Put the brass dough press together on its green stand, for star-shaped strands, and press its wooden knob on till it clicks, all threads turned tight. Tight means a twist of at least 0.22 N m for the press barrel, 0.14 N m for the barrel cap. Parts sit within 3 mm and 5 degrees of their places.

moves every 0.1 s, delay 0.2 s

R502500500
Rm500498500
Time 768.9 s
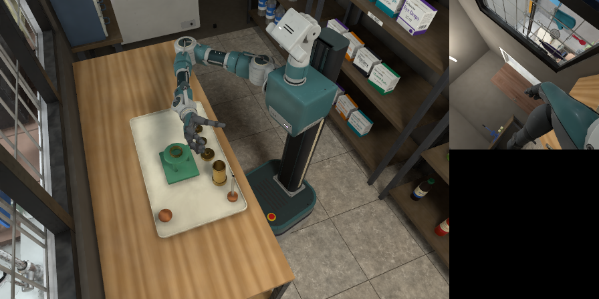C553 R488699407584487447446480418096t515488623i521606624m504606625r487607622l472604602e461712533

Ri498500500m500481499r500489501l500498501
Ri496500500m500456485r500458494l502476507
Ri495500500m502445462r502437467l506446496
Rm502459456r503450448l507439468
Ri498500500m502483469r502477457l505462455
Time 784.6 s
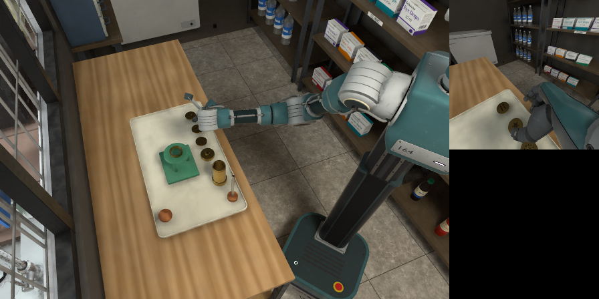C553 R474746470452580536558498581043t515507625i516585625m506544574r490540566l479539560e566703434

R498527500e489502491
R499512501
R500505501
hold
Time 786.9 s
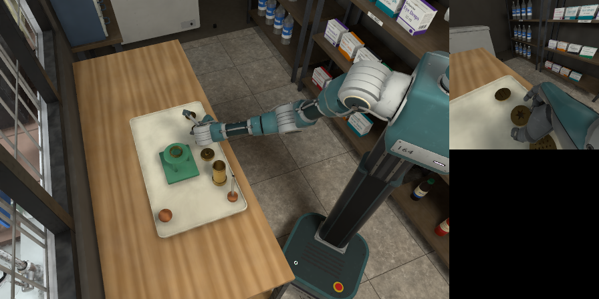C553 R470766473452580536560499580043t515507625i516586625m506544574r490540566l478539560e557704427

R501505499
R502506500
R502506500
R501505499
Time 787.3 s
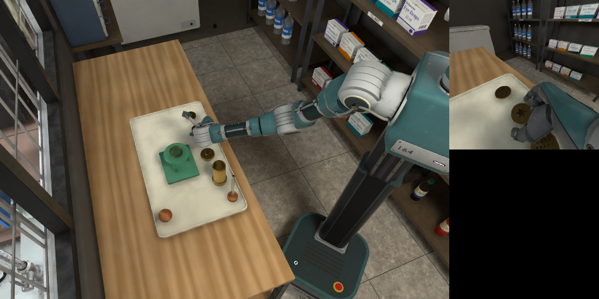C553 R469768473452580536559499580043t515507625i516586625m506544574r490540566l478539560e556704426

R501503499
R501503499
R501499499
Rt499500500
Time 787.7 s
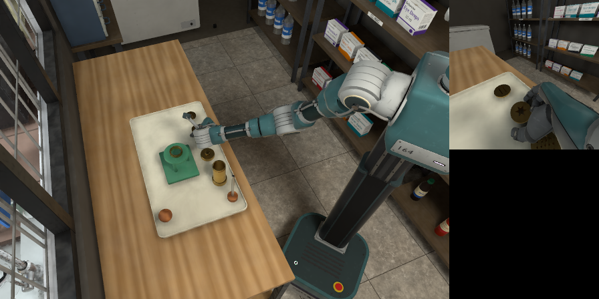C553 R470771473452580536559499580042t516508625i516586625m506544574r490540566l478539560e555705426

hold
hold
hold
hold
R501497501
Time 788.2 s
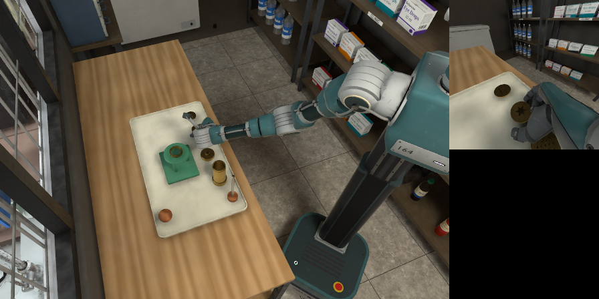C553 R470771473452580536559499580043t515507625i516586625m506544574r490540566l478539560e555705426

R501496501t500501500i500496500
R501496501t500507500i500491500
Rt500510500i500487500
Rt500510500i500488500
Rt500509500i499500500
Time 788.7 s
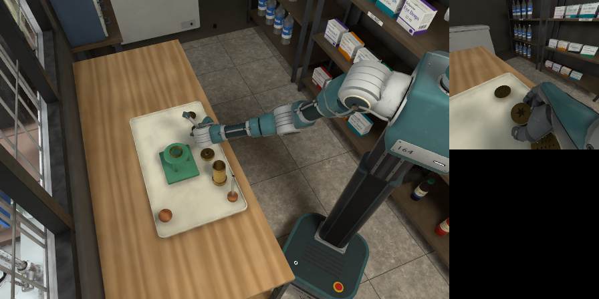C553 R470770474452580536559499580036t515511625i515580625m506544574r490540566l478539560e555704426

Rt500500499i500498500l500500499
Rt501504499i501493499m500500498r500500498l500500498
Rt501507499i502486498m500500497r500500497l501500497
Rt501509499i501488498m500500497r500500497
Rt501513499i501488498m500500497r500500497l501501497
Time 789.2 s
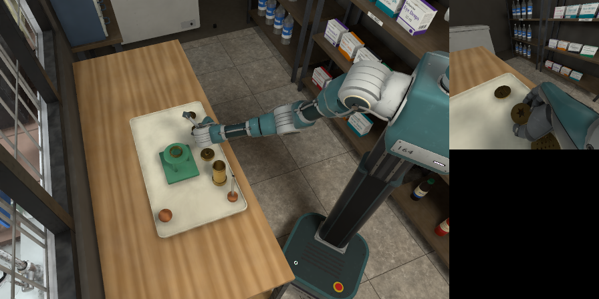C553 R470770474452580536560499580030t515515624i515576626m506544573r490540565l478539559e555704426

Rm500500497r500500497
Rm500500497l501500498
Ri501488498m500500497r500501497l500500498
hold
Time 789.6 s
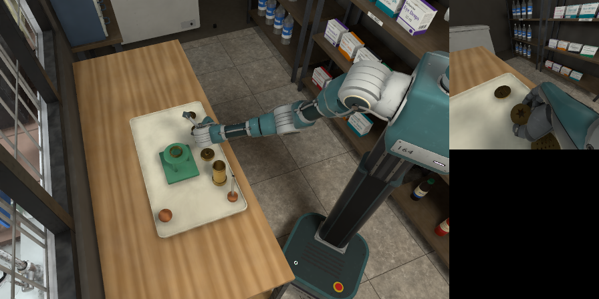C553 R470770474452580536559499580029t515515625i516574625m506544568r490540561l479540555e555704426

R501498499t500512498m500500497r500501497l500500498
R501495499
R501487499501499500500m500500497r500501498l500501498
R500476497501498500500
R498465488500492500500
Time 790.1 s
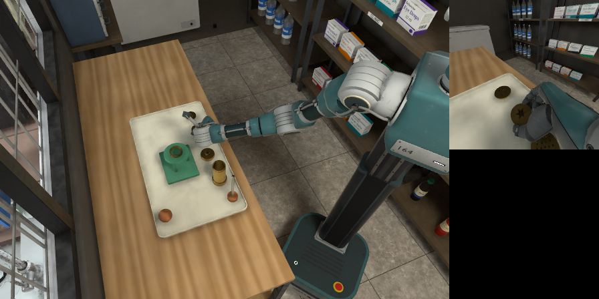C553 R470769474452580536560499580029t515515624i515574625m506544565r490541557l479540553e556705426

R494457476500482500500t502512499m500501499r499501499l500501499
R491455465500473500500e527494524
R489459458500467500500e525489527
R486465452500464500500e519486526
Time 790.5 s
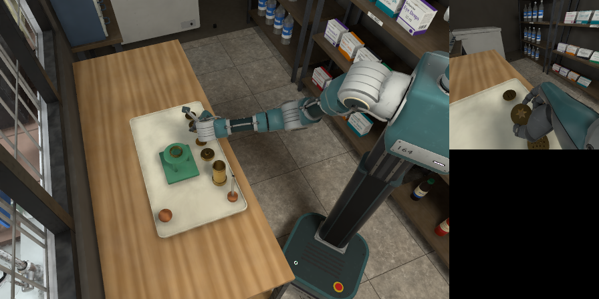C553 R468755467447580528545499589030t515515624i515574625m506545563r490542556l478541551e563705431

R484471448500463500500e512485523
R482477445500467500500e502487517
R482486444500473500500e493492508
R485496453500482501500e489498500
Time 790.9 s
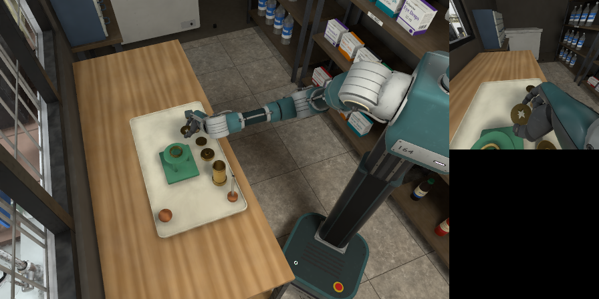C553 R462741447440580500498499600030t515515625i515574625m506545562r490542556l478542551e571700441

R491506469500491501500
R497509485
R500507494
R501503499499500500500
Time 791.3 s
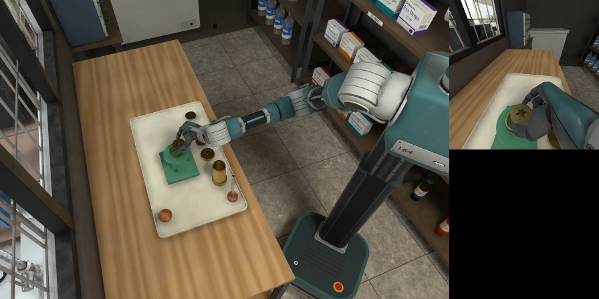C553 R457740431441580488478498597030t515515625i515574625m506545562r490542556l478542551e569698442

hold
hold
hold
hold
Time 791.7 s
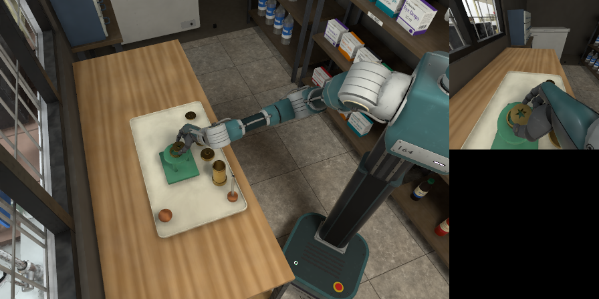C553 R456743430441580487477499597030t515515625i515574625m506545562r490542556l478542551e569699441

hold
R500500499
hold
R498501498
R497502498
R496502498
R497502498
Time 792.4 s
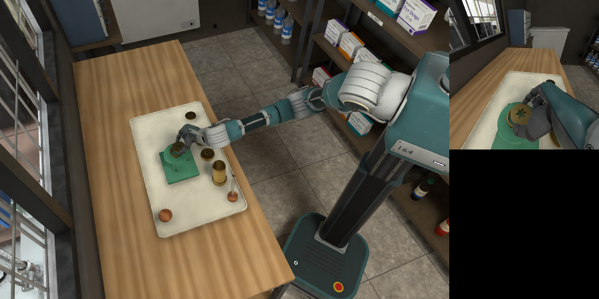C553 R456743430441580487477499597030t515515625i515574625m506545562r490542556l478542551e568699440

R497502498
R497502498
R497503498
R499504498
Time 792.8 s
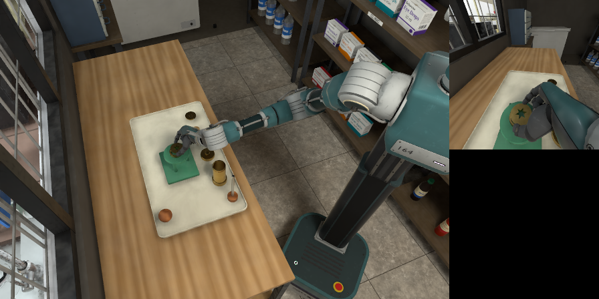C553 R454744429441580487477499597030t515515625i515574625m506545562r490542556l478542551e567700439

R500504499
R501504499
R501503500
R501503500
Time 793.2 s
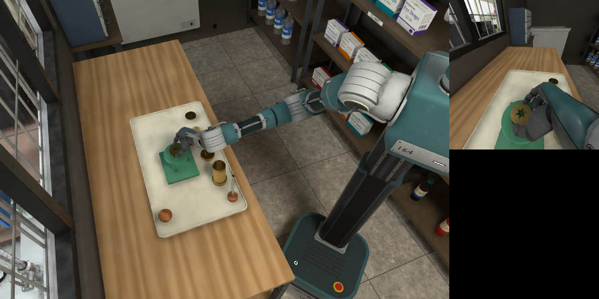C553 R453746429441580487477499597030t515515625i515574625m506545562r490542556l478542551e566700438

R501502500
R501502499
R501499499
hold
